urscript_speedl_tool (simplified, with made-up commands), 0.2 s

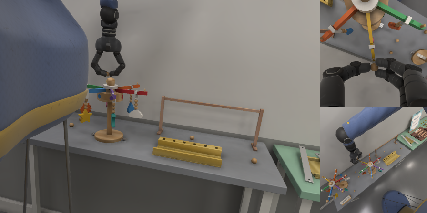R -227 164 1084, -2 99 11, -99 -1 -12, 8, tips 0 -18 158, 15 13 159, -15 14 161. Base. Camera 404, 2 26 97, 100 -9 0

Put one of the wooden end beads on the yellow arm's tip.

speedl(in_tool([0.032, -0.008, 0.015, 0.00, 0.00, 0.00]), a=5)
rq_move(247)
set_thumb([0.000, 0.000, 0.000])
set_index([0.000, 0.000, 0.000])
set_middle([0.000, 0.000, 0.000])
set_base([0.000, 0.000, 0.00])
